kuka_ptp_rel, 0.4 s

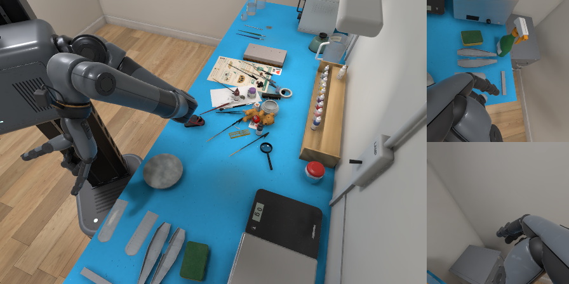R joints -7 90 24 129 -105 44 -79, 512 -191 344, 43 74 -52, 85 -53 -5, 96, tips 17 -13 122, 29 106 123, 6 107 125, -18 107 121. L joints 31 46 2 135 -107 106 -49, 405 76 312, 14 -86 -48, -52 -48 70, 71, tips 17 13 122, 29 -105 124, 6 -43 75, -13 -40 67. Torso joints 586. Camera 777 290 774, -54 24 -81, 41 91 0

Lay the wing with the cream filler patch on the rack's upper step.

R: PTP_REL {A1 0.01, A2 0.02, A3 -0.05, A4 0.00, A5 -0.03, A6 -0.04, A7 0.02}
L: PTP_REL {A1 17.93, A2 1.86, A3 -23.57, A4 -2.09, A5 -0.57, A6 -0.08, A7 4.62}
